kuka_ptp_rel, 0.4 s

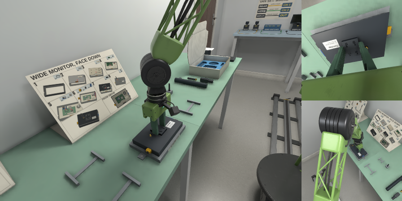R joints -10 47 104 0 30 41, 848 141 840, -1 0 -100, 51 86 -1, 39. Torso joints 636. Base. Camera 810 582 1246, 11 -84 -52, -99 -9 -8

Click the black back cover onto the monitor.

PTP_REL {A1 0.01, A2 0.19, A3 -0.02, A4 0.04, A5 -0.12, A6 -0.04}
GRIP(49.0)
